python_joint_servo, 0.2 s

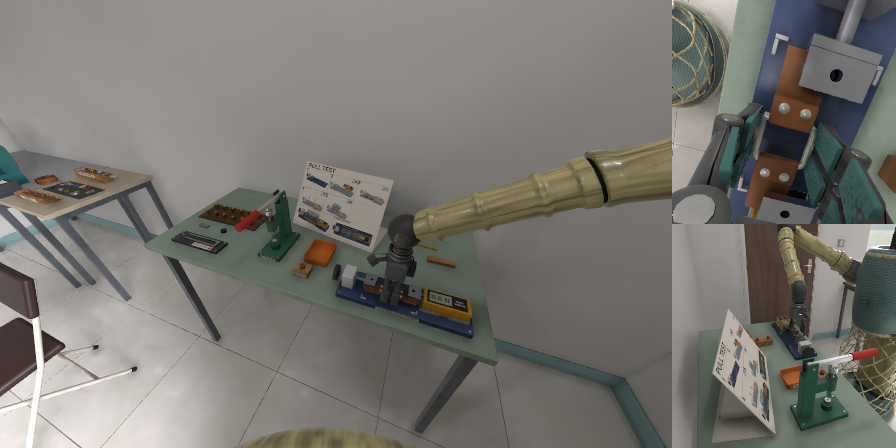R joints 126 30 45 121 -73 -55 -5, 608 -85 59, 0 1 -100, 98 -21 0, 52. Torso joints 601. Base. Camera 138 13 627, 81 13 -57, 16 -99 0
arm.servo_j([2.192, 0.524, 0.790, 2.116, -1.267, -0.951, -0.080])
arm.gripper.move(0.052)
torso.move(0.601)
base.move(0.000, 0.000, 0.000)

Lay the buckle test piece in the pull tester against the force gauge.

arm.servo_j([2.191, 0.524, 0.790, 2.104, -1.262, -0.953, -0.092])
arm.gripper.move(0.044)
